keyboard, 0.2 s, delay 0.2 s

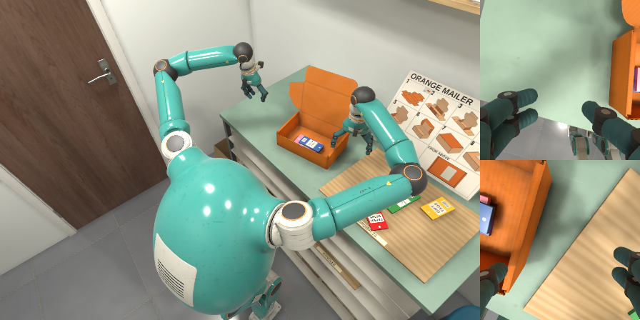R 315 871 773, -1 100 1, 95 1 -31, 110, tips 0 -64 146, 12 63 147, -12 63 147. L -25 792 1032, 14 98 16, 75 0 -67, 45, tips 0 31 146, 12 -31 146, -12 -31 147. Base. Camera 979, -9 75 65, 99 12 0

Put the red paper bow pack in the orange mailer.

R> d34 f4 s30 q6
